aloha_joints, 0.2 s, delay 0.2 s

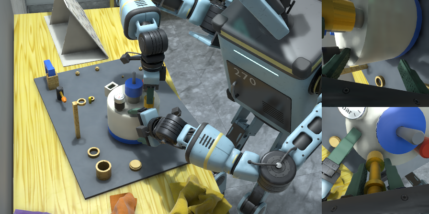R joints 144 49 -113 125 -74 80 113, 397 -211 1018, 0 0 -100, -68 -74 0, 33. L joints 92 6 -80 83 92 -44 59, 462 -199 933, -8 -81 -58, 6 58 -81, 90. Torso joints 431. Base. Camera 1127 541 1911, -54 -52 -67, -73 68 6
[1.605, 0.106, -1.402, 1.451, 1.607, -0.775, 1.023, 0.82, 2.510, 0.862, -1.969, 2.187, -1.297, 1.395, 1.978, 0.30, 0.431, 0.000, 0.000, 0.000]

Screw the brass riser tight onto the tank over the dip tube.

[1.617, 0.090, -1.427, 1.433, 1.580, -0.791, 1.059, 0.82, 2.512, 0.862, -1.975, 2.184, -1.297, 1.392, 2.102, 0.22, 0.431, 0.000, 0.000, 0.000]
